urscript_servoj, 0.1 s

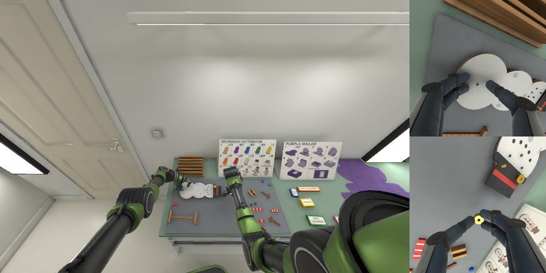R joints 4 7 82 -17 -110 -24, 503 -285 937, 27 -4 -96, 91 33 24, 9, tips 0 -14 145, 12 12 146, -12 12 146. L joints -10 45 10 61 -62 66, 628 14 909, 1 -21 -98, 2 -98 21, 28, tips 0 23 145, 12 -22 146, -12 -22 147. Torso joints 838. Base. Camera 115 -18 1849, 72 -16 -68, -21 -98 0
servoj([0.0757, 0.1269, 1.4308, -0.2913, -1.9271, -0.4161]) # right
rq_move(238) # right
set_thumb([0.000, -0.014, 0.145]) # right
set_index([0.012, 0.012, 0.146]) # right
set_middle([-0.012, 0.012, 0.146]) # right
servoj([-0.1666, 0.7830, 0.1784, 1.0732, -1.0755, 1.1513]) # left
rq_move(199) # left
set_thumb([0.000, 0.023, 0.145]) # left
set_index([0.012, -0.022, 0.146]) # left
set_middle([-0.012, -0.022, 0.147]) # left
set_torso([0.838])
set_base([0.000, 0.000, 0.0000])

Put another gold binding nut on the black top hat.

servoj([-0.0339, 0.1812, 1.3454, -0.5458, -1.8555, -0.8977]) # right
rq_move(255) # right
set_thumb([0.000, -0.005, 0.142]) # right
set_index([0.012, 0.006, 0.144]) # right
set_middle([-0.012, 0.005, 0.144]) # right
servoj([-0.1659, 0.7648, 0.2072, 1.0717, -1.0821, 1.1611]) # left
rq_move(194) # left
set_index([0.012, -0.022, 0.147]) # left
set_middle([-0.012, -0.025, 0.148]) # left
set_base([0.000, 0.000, -0.0005])
